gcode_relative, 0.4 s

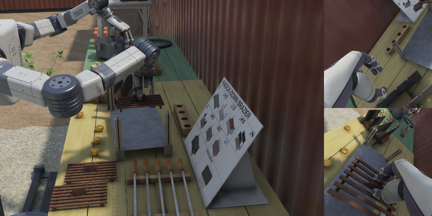R 572 -128 211, 0 -1 -100, -6 100 -1, 3, tips 15 39 124, 23 57 125, 6 56 125, -10 43 56, -22 42 51. L 521 302 292, 0 0 -100, -91 42 0, 37, tips 15 -21 125, 24 -73 126, 7 -73 125, -10 -40 66, -21 -40 59. Base. Camera 501 -1454 732, 11 91 -39, 99 -12 -2

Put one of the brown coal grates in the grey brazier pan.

T1 G91 G1 X0.8 Y1.5 Z-76.0 A0.0 B0.0 C0.0 S0.0
